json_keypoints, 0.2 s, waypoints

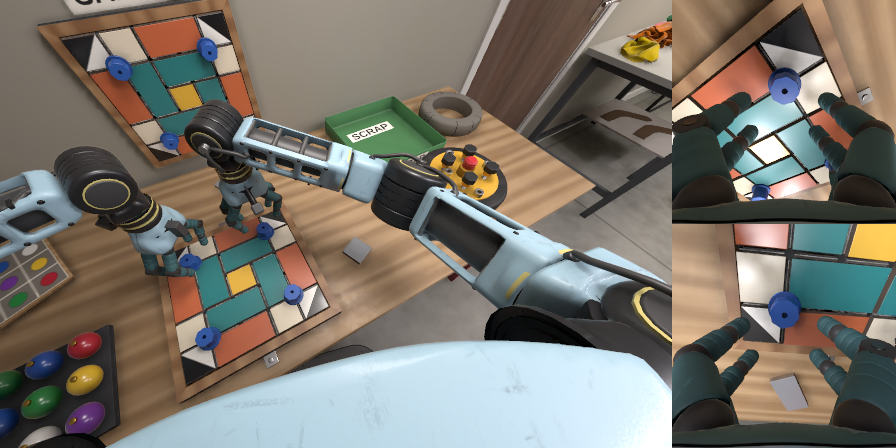R 469 82 78, 0 0 -100, -34 94 0, 61, tips 18 -39 131, 19 38 131, -19 35 131, -19 -35 131. L 403 228 77, 0 0 -100, 95 -33 0, 61, tips 19 39 131, 19 -38 131, -19 -35 131, -19 34 131. Base. Head -14 57. Camera 122 -15 529, 52 -13 -84, -25 -97 0
{"right": {"points": [468.9, 82.0, 197.9, 482.7, 44.1, 77.8, 455.3, 120.0, 77.9], "thumb": [18.2, -38.5, 130.8], "index": [18.6, 38.4, 131.0], "middle": [-18.6, 34.7, 130.8], "ring": [-18.6, -34.8, 130.7]}, "left": {"points": [403.0, 228.0, 197.5, 440.8, 214.6, 77.4, 364.4, 241.0, 77.6], "thumb": [18.9, 39.1, 131.1], "index": [18.6, -38.0, 131.2], "middle": [-18.6, -34.9, 130.7], "ring": [-18.6, 34.4, 131.1]}, "base": [0.0, 0.0, 0.000], "head": [-0.248, 1.000]}

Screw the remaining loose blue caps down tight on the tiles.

{"right": {"points": [457.5, 46.5, 287.9, 471.2, 8.7, 167.9, 443.3, 84.0, 167.9], "thumb": [18.3, -38.4, 130.8], "index": [18.6, 38.6, 131.0], "middle": [-18.6, 36.8, 130.8], "ring": [-18.6, -36.8, 130.8]}, "left": {"points": [393.0, 264.0, 287.0, 430.5, 250.9, 166.9, 354.7, 276.4, 167.1], "thumb": [18.9, 38.5, 131.1], "index": [18.6, -38.1, 131.2], "middle": [-18.6, -37.4, 131.1], "ring": [-18.6, 37.8, 131.1]}, "base": [0.0, -0.2, 0.000], "head": [-0.246, 0.999]}
